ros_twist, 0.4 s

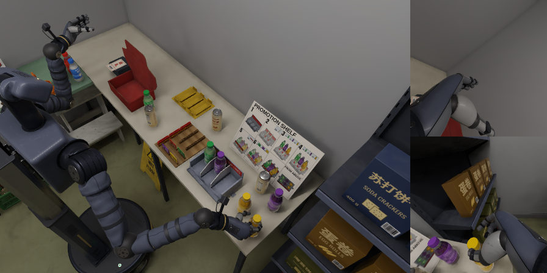R 365 -757 188, 81 -15 -57, -18 -98 0, 29, tips 16 17 124, 15 77 125, 6 44 74, -10 40 66, -21 39 60. L 547 331 543, 92 -40 5, -40 -92 -1, 96, tips 15 12 123, 21 -106 124, 4 -106 125, -13 -107 122, -28 -104 102. Base. Camera -70 -867 1272, 47 38 -80, 62 -78 -1

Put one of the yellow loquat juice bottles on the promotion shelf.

right_twist: {linear: {x: 0.008, y: -0.001, z: -0.015}, angular: {x: 0.00, y: 0.00, z: 0.00}}
right_gripper: {position: 0.026}
right_thumb: {thumb_x: 0.000, thumb_y: 0.007, thumb_z: 0.000}
right_index: {index_x: 0.000, index_y: -0.005, index_z: 0.000}
right_middle: {middle_x: 0.000, middle_y: 0.000, middle_z: 0.000}
right_ring: {ring_x: 0.000, ring_y: 0.000, ring_z: 0.000}
right_little: {little_x: 0.000, little_y: 0.000, little_z: 0.000}
left_twist: {linear: {x: 0.000, y: 0.000, z: 0.000}, angular: {x: 0.00, y: 0.00, z: 0.00}}
left_gripper: {position: 0.096}
left_thumb: {thumb_x: 0.000, thumb_y: 0.000, thumb_z: 0.000}
left_index: {index_x: 0.000, index_y: 0.000, index_z: 0.000}
left_middle: {middle_x: 0.000, middle_y: 0.000, middle_z: 0.000}
left_ring: {ring_x: 0.000, ring_y: 0.000, ring_z: 0.000}
left_little: {little_x: 0.000, little_y: 0.000, little_z: 0.000}
cmd_vel: {linear: {x: 0.000, y: 0.000}, angular: {z: 0.000}}
